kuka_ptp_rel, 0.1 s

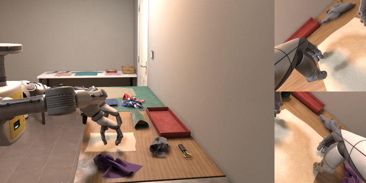R joints 95 52 -86 109 -118 71 -96, 605 -83 41, 0 0 -100, 100 0 0, 40, tips 14 23 134, 25 79 136, 6 79 135, -11 80 131. L joints 63 51 -61 127 44 -90 79, 612 117 43, 0 0 -100, -100 8 0, 41, tips 14 -22 134, 25 -79 135, 7 -79 135, -11 -80 131. Torso joints 553. Base. Camera 601 -1314 571, 11 97 -21, 99 -11 1

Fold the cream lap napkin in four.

R: PTP_REL {A1 -0.30, A2 -0.25, A3 -0.15, A4 0.08, A5 -0.48, A6 -0.04, A7 0.40}
R: GRIP(40.4)
L: PTP_REL {A1 -0.34, A2 -0.20, A3 -0.28, A4 -0.15, A5 -0.55, A6 0.19, A7 0.05}
L: GRIP(40.8)
